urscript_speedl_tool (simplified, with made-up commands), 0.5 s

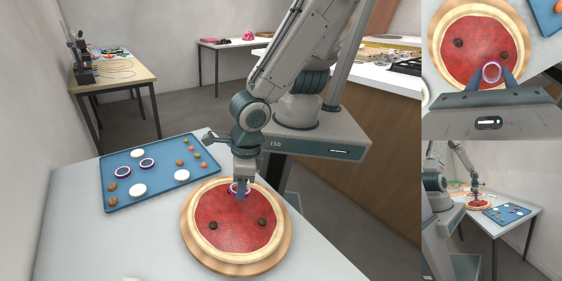R 75 400 370, -1 100 0, 9 0 100, 48. Base. Camera 1285, 0 56 83, 100 1 0

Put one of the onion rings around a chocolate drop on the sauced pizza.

speedl(in_tool([-0.105, -0.109, 0.040, 0.00, 0.00, -0.08]), a=5)
rq_move(145)
set_base([0.000, 0.000, 0.000])
